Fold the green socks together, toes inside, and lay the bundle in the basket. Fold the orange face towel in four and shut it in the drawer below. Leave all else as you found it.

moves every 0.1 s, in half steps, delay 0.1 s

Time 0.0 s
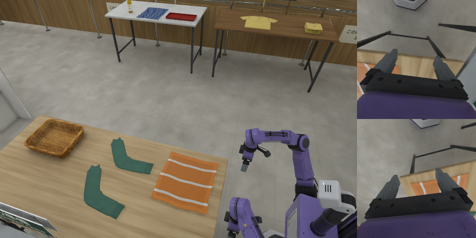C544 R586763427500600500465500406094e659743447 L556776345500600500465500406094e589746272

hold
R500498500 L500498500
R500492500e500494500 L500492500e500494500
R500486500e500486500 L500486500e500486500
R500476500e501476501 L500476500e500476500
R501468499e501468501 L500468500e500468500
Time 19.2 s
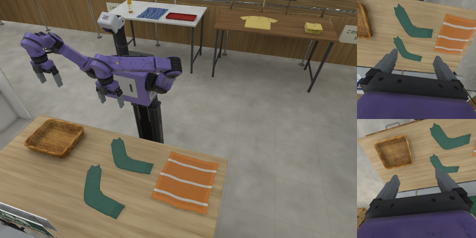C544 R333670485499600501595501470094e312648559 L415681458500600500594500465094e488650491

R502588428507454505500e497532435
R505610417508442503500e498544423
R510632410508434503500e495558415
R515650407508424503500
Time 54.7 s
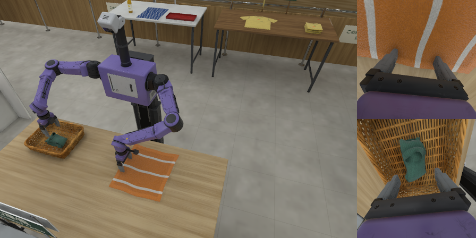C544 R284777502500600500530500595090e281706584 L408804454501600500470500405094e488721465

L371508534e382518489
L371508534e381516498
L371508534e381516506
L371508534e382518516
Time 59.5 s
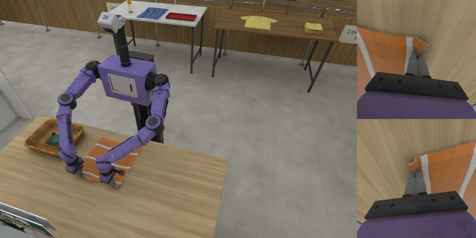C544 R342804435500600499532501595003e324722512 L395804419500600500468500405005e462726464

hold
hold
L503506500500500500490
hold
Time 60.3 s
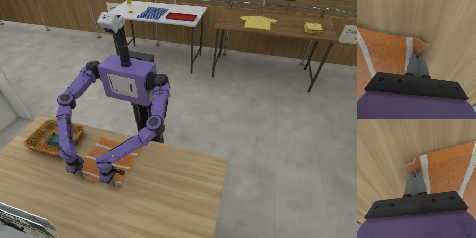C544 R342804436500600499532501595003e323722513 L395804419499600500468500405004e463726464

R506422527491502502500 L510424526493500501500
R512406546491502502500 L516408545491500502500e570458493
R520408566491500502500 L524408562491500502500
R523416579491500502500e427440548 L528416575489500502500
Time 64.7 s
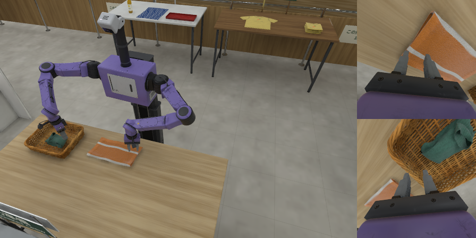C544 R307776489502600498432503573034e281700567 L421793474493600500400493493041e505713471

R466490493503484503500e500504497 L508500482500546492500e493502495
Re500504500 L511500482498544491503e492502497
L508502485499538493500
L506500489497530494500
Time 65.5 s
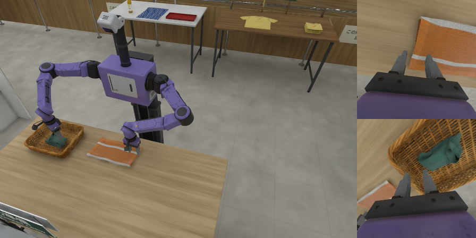C544 R301774487501600500425500566034e281701567 L423793470500600500405500531048e503713470

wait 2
L496526501
L494552503
L494566503
L496562501e485534498
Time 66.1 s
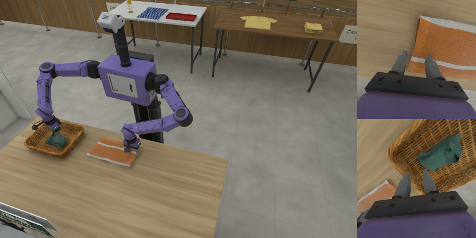C544 R301774487501600500425500566034e281701567 L422799470500600500405500531048e501714470

L494540503
L493520504500500500492
L491510505
L491510502501500499492
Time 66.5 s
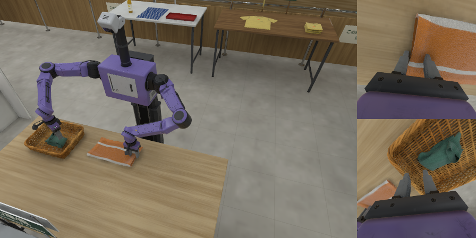C544 R301774488500600500425501566034e281701567 L421804471499600500405500531040e499718469

L490510504
L490510504501500499490
L487510504499500499490
L490510504499500499493
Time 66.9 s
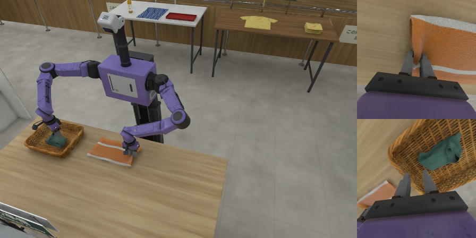C544 R301774488501600500425500566034e281701567 L419804471499600500405499531022e498719468

L490510504
L491510502501500499492
L491510502501500499492
L496508501501498499495
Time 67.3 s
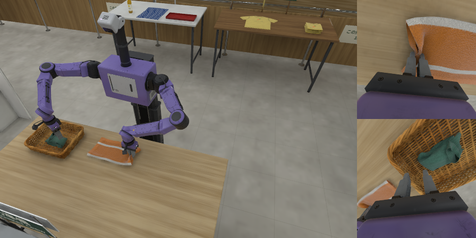C544 R301774488501600500425500566034e281701567 L417804472499600500405499531011e496719468

L499508501500498500495
L500508500500500500495
L500508500
hold
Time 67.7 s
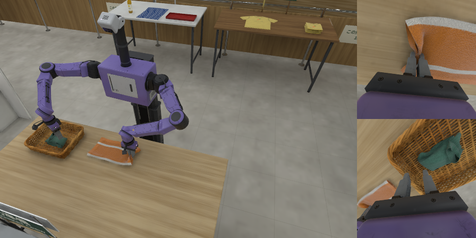C544 R301774488501600500425501566034e281701567 L417804472499600500405499531010e495719467

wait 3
L496482501499500496500
L487454504499500493500e482480489
L470424509496500490500e463464480
L451408515498500489500e442458475
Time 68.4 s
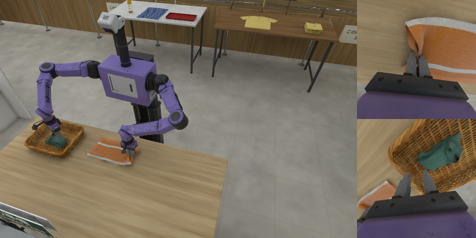C544 R301774487501600500425500566034e281701567 L416801472501600500405501531009e494717467

L433410521498500489500
L418420523498500489500
L405438527496500490500
L398452528496500490500e375464487
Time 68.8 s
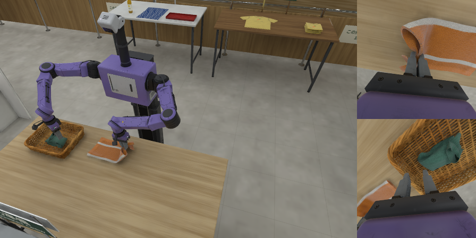C544 R301774487500600500425500567034e281701567 L406786475507600498405508531009e482709462

L393468531498500491500e366478498
L388480532498500491500e369490508
L387498533498500491500e366498520
L388514532498500491500e367512530
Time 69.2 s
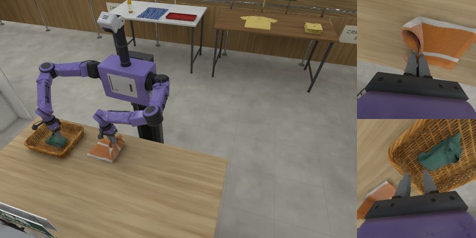C544 R301774487500600500425500566034e281701567 L388779481514599496406514531009e459704462

L393532531496500493500e374522540
L400548530495500491500e382538549
L414570525495500491500
L428582520496500490500
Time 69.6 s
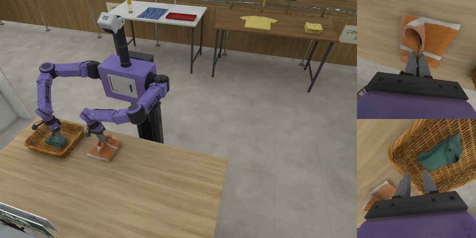C544 R301774487501600500425500566034e281701567 L369784486520598494407521530009e436707468

L453586514498500491500
L471576507497500494500
L487552504
L493526501497500500511
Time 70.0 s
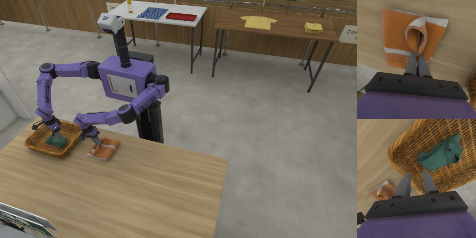C544 R301774487501600500425501567034e281701567 L359797490526596492408527529009e423716478

L493508501
L489500502500500500527
L484494504e491506511
L483486505e491502511
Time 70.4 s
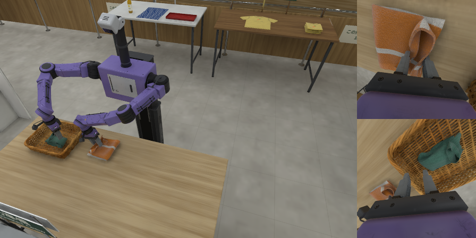C544 R301774487501600500425500566034e281701567 L357800490526596492408528529040e420718480

L489470502501500507500e509488492
L501456499502500514500e530478470
L529452490506500524500
L557456480509500530503
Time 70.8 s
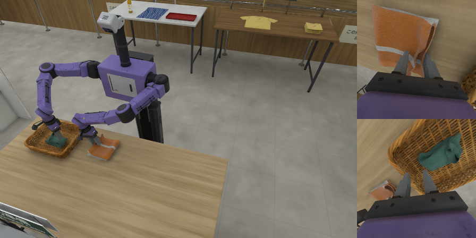C544 R301774487501600500425501566034e281701567 L355796491523597492408524529040e421717480

L585472474511500533500
L598484470511498533507e656498433
L602494472510498532500e664512450
L599498472510498529507e664520469
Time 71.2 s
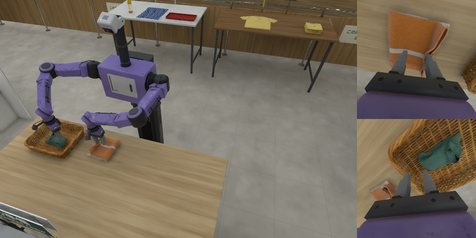C544 R301774487501600500425501566034e281701567 L367790487505600498405505530047e442713466

L585500477509498524500
L564500482506500519500
L539500489504500510500
hold
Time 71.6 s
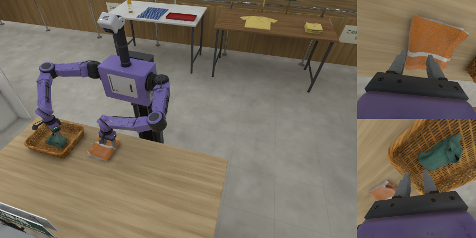C544 R301774487501600500425500566034e281701567 L382790482489599503405488529054e468716462

hold
L500500500500500500500
hold
hold
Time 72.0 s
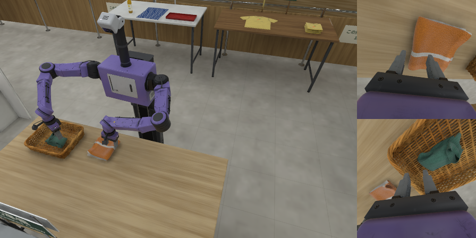C544 R301774487501600500425501567034e281701567 L384790481487599504405486529054e471716462

hold
L500522500
L500542500
L500560500e495538507
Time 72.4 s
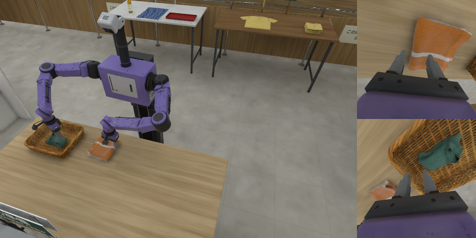C544 R301774487501600500425500566034e281701567 L384790481487599504405486529054e471716462

L501560499
L503552500
L501540501
L496524501
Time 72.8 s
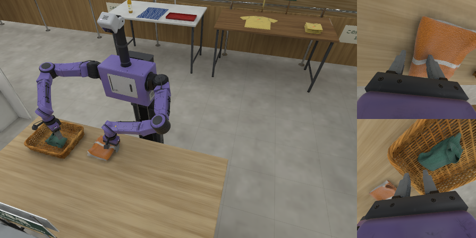C544 R301774487501600500425500566034e281701567 L384800481487599504405486529054e470722463

L490512504500500500489
L487506504
L486504505500500500479
L486504505
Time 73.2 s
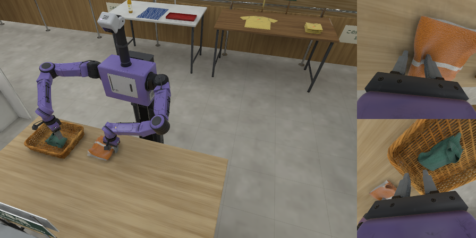C544 R301774487501600500425500566034e281701567 L383803481486599504405486529043e469723463

L487506504501500499489
L484506504
L486506505500500497490
L489504502499500499490
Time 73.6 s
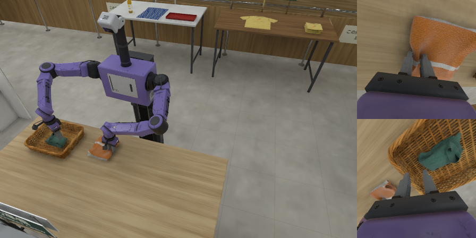C544 R301774487500600500425500566034e281701567 L381803482486599504405486529023e466723463

L494504503500500500492e494510503
L497504500500500500492
L500506500500500500494
L500508500500500500494
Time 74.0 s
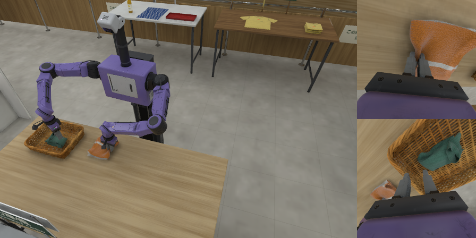C544 R301774487501600500425500566034e281701567 L379802482486599504405486529012e465724463

L501508501501500499495
hold
hold
hold
hold
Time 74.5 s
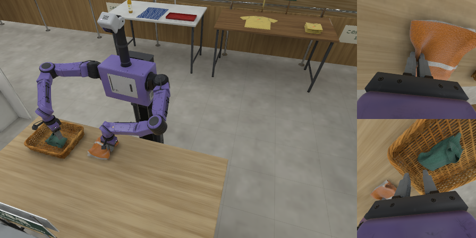C544 R301774487501600500425500566034e281701567 L379802482486599504405486529011e465724463

R514502495499500496500 L501488501499496499500
R529504490498500489500 L501464501500492497500
R550506484495498480500 L500430500499488493500e492456491
R563506480495498474500 L500402500499486490500e488438490
R573506476494498470500 L501380499496482487500e481422491
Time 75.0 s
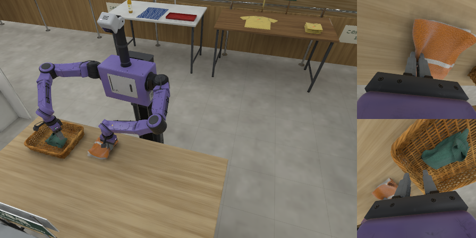C544 R305775486506600499425505566034e281701566 L379797483487599503404487526010e465720463

R579506474494498467500 L507372499498480486500e485410492
R582508474493496466500 L524374491498478486500e500408497
R582508474493496466500 L543380482499478487500e525412501
R582508474493496466500 L568394470500476489500e556422505
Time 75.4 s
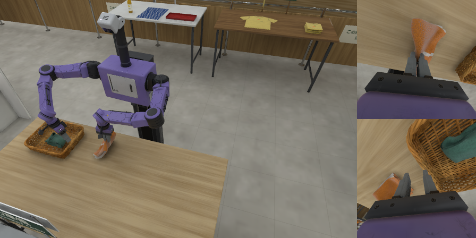C544 R318776481524597495427522565034e282703562 L380776482494600501401494515010e464706461

R582508474493496466500 L585408463500476492500e580434511
R582508474492494467500 L600422458500478494500e600450517
R582508474492494467500 L607432454500478497500e612464525
R578508475492492467500 L611440452501480499500e616478532
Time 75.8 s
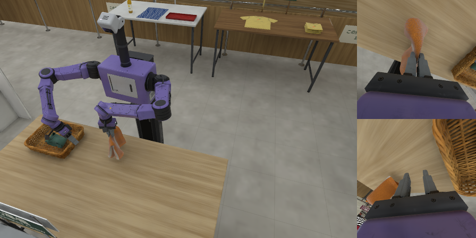C544 R332777476543590492431539561034e283706558 L393759476499600500400499501010e476694462

R573506476491492470500 L608446452501480499500e610486537
R560506480493494474500 L594456460501482499500
R546506485494496481500 L574466468500486497500
R526504493 L545480481
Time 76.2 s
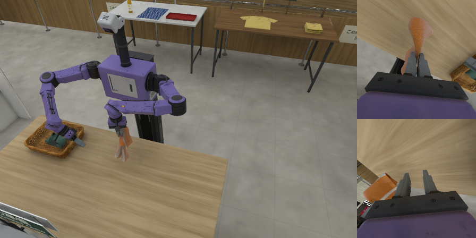C544 R345779472559580490437553556034e285710553 L411750468499600500401499490010e495692468

R510500496 L522490491
hold
L501498499500498500500
hold
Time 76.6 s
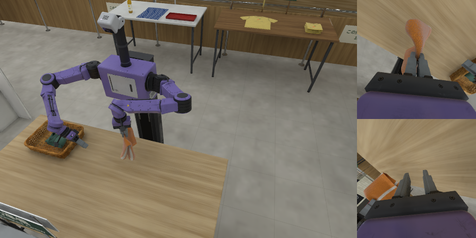C544 R348779471563577490439557554034e285712551 L417747465500600500401500487010e501691470

hold
hold
L499500501
B500500498
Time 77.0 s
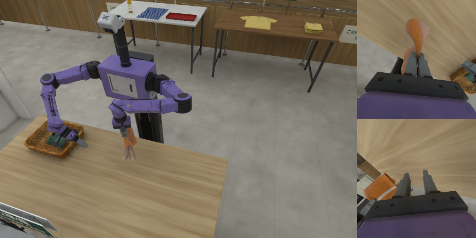C544 R348779471563577490439557554034e285712551 L417747465500600500401500486010e501691470

B500500491
B500500482
B500500473
R497500503 B500500465
